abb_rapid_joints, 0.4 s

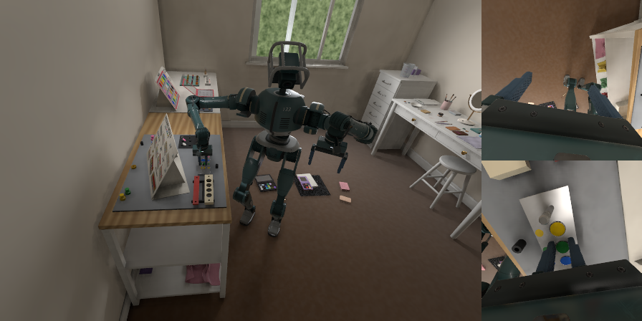R joints 75 70 -88 114 -99 84 15, 383 -325 35, -5 -3 -100, 50 -87 0, 25. L joints 109 52 -81 83 100 -115 34, 478 327 318, 0 0 -100, 0 -100 0, 110. Torso joints 331. Base. Camera 1379 285 906, -76 -28 -59, -40 92 7
T_ROB_R: MoveAbsJ [74.5,69.9,-87.8,114.0,-98.9,84.3,15.0], vmax, fine, tool0;
T_ROB_R: g_MoveTo 25.3;
T_ROB_L: MoveAbsJ [109.1,52.2,-81.0,83.1,99.6,-115.1,34.0], vmax, fine, tool0;
T_ROB_L: g_MoveTo 110.0;
Set_torso [330.7];
Set_base [0.0,0.0,0.0];

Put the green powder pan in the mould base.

T_ROB_R: MoveAbsJ [74.4,70.2,-87.8,114.4,-99.2,83.8,15.0], vmax, fine, tool0;
T_ROB_R: g_MoveTo 40.3;
Set_base [0.0,0.1,0.0];
